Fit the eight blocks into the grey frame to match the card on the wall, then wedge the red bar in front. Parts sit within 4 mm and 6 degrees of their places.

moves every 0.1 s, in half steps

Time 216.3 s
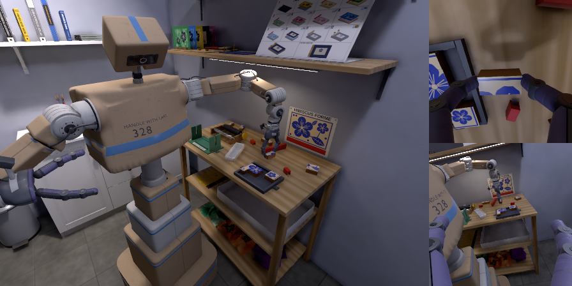C528 R416574353580507560557524422126t500426646i500574647e334594352 L571639485500600500585500553048t500532645i500467646e537552528

L503500495 B466490540
B480494524
hold
hold
hold
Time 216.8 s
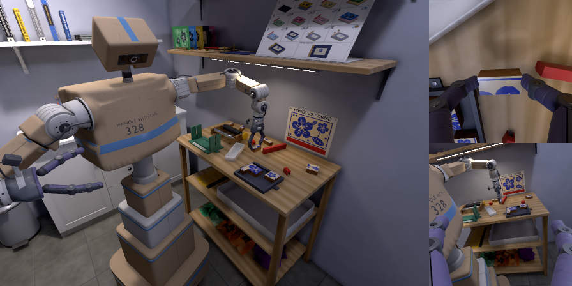C528 R415575357573507568565525428126t500426646i500574647e333594349 L556640504500600500579500561048t500532645i500467646e522552540

hold
hold
hold
hold
hold
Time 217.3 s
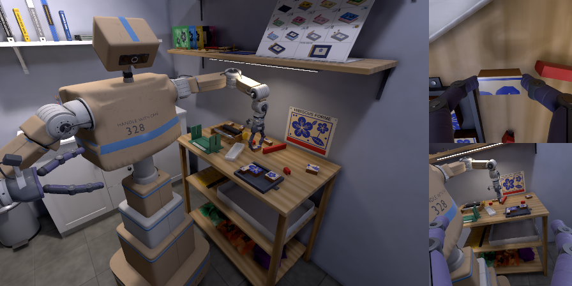C528 R415575358573507568565524428126t500426646i500574647e333594349 L556639504500600500579500561048t500532645i500467646e522552540

hold
hold
L500498488500490500500
L503498471500478500500e510490468
L507498458500468500500e513488459
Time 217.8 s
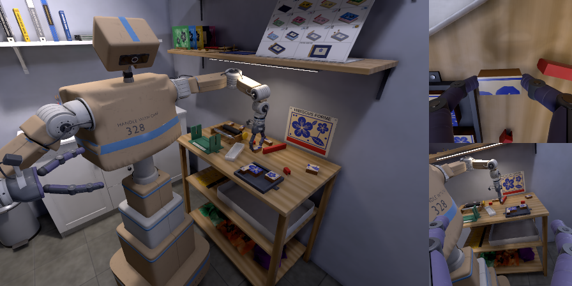C528 R415575358573507568565524428126t500426646i500574647e333594349 L556640501500600500575500566048t500532645i500467646e523552537

L507496452500464500500
L503496453500462500500
L503496449500462500500
L501498449500462500500e509494450
L499498449500462498500e507496448
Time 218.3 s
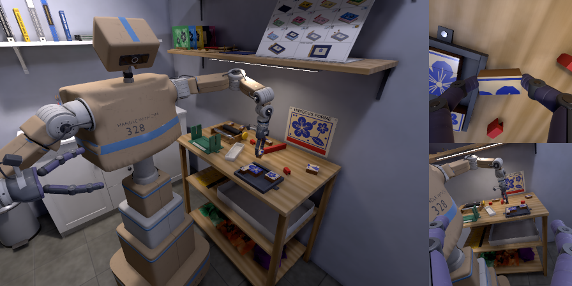C528 R415575358573507568565524428126t500426646i500574647e333594349 L558640487499600501548500588048t500532645i500467646e526551525

L499496451500462498500e506502454
L495498450498460500500e504504455
L491498451498462500500e502502455
L489498451498462500500e500496453
L485496454500462500500
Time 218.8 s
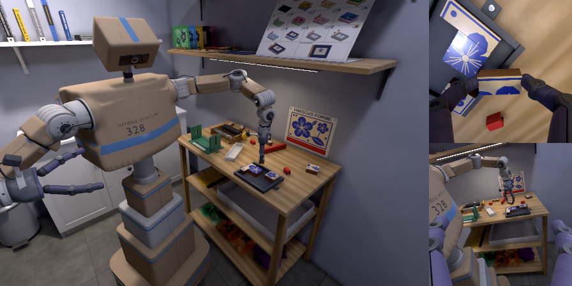C528 R415574357573507568565524428126t500426646i500574647e333594349 L557640474500600500515500599048t500532645i500467646e527550514

L480498455500460500500
L474498458500462498500
L468498461498462498500e497496474
Re502498498 L463498464498462500500e497494474
L460498469498460500500e496498478
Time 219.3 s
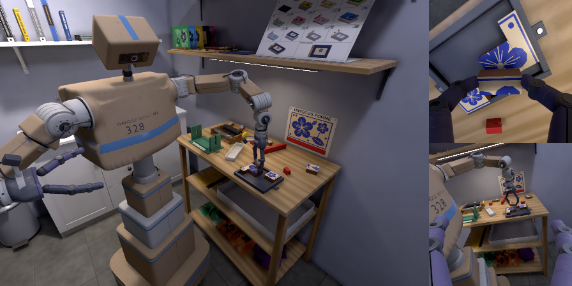C528 R415574357573507568565524428126t500426646i500574647e333593349 L550639462500600500479500598048t500532645i500467646e526550506

L458500471500462500500e496498478
L458496471500462500500e496494476
L458500473498462502500
L461504475498462500500
L468508479500468500500e496500476
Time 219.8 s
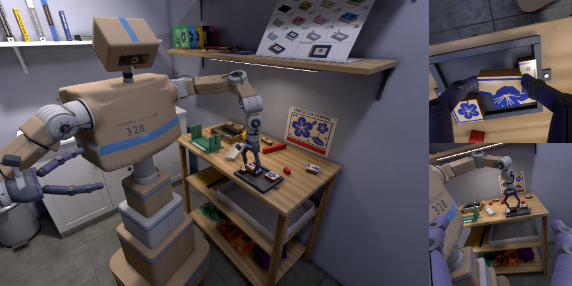C528 R415575357573507568565524428126t500426646i500574647e333594349 L539640454500600500446500584048t500532645i500467646e525550502

L477510486500476500500e496496480
L489506494
L496502501498496502500
hold
hold
